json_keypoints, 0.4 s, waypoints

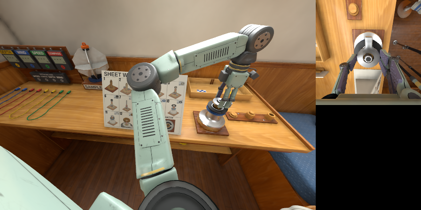R 702 -72 1026, 0 -1 -100, -94 -34 1, 60. Base. Camera 232 35 1338, 67 31 -67, 42 -91 0
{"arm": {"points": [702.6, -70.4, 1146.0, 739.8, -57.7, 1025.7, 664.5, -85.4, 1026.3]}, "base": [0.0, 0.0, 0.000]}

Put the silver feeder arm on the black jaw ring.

{"arm": {"points": [702.4, -70.1, 1123.4, 737.0, -58.6, 1003.2, 667.3, -84.1, 1003.6]}, "base": [0.0, 0.2, 0.000]}
